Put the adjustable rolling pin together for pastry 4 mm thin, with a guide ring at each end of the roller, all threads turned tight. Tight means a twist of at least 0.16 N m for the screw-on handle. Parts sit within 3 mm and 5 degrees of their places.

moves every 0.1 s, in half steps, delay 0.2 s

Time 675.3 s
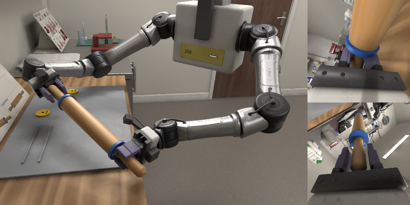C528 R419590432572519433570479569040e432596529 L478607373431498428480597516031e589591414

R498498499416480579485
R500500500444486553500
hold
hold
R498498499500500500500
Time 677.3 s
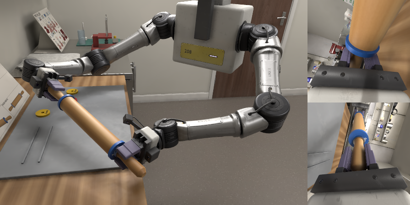C528 R419590432572519433530405505029e430593531 L478607372431498428481597516031e589591414

R498498499589524415500e488482509
R498498499590524413500
R498498499590524413500
R500500497589524415500
R501500498589524415500e490482510
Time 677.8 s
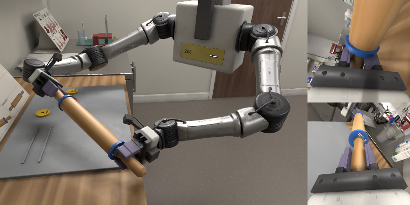C528 R419590432572519433456438435029e427589533 L478607372431498428481597516031e589591414

R500498500590524413500
R498498499590524413500
R498498499589524415500
R500500497584522421511
R501500498555516449500
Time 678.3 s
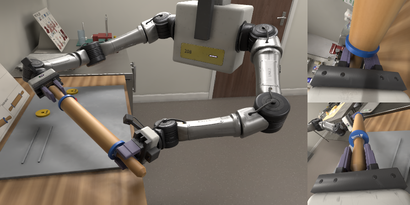C528 R419590432572519433433542439029e425585535 L478607373431498428481597516031e589591414

R500500500522506479500
R500500500
R498500499500500500500
hold
hold
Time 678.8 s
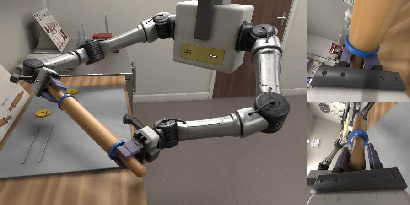C528 R419591432572518433452583471040e424583535 L478607373431498428480597516031e589591414

R498498499464492533500e500502500
R500498500428482566500
R500500500412476584500
R501500498412476584500
R500500497409476584500e509516492
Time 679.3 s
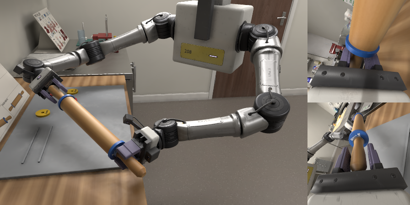C528 R419590432572518433435552445040e424584535 L478607373431498428480597516031e589591414

R498498499409478584500
R498500499411478582500
R500500500411476585500
R500500500411476585500e508512493
R498498499409476584500
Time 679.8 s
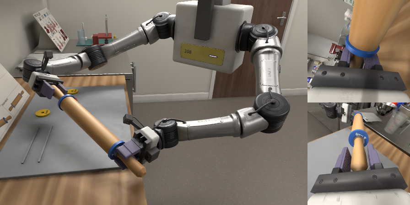C528 R419591432572518433449449431040e427589534 L478607373431498428480597516031e589591414

R498498499411476582500
R500500497411478582500
R501500498411478585500e506512495
R500500500411478585500
R497498500411476585500
